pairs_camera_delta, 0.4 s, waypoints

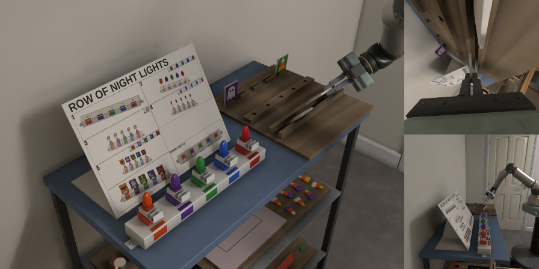R 377 -133 1402, -83 56 9, 55 83 -4, 5. Base. Camera 1703, 0 -80 -61

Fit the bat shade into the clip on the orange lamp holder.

position x=-88 y=+7 z=-115 rotation rx=-7.0 ry=+2.6 rz=-4.7 grip=-5 | base forward=+0 left=+0 turn_left=+0.0
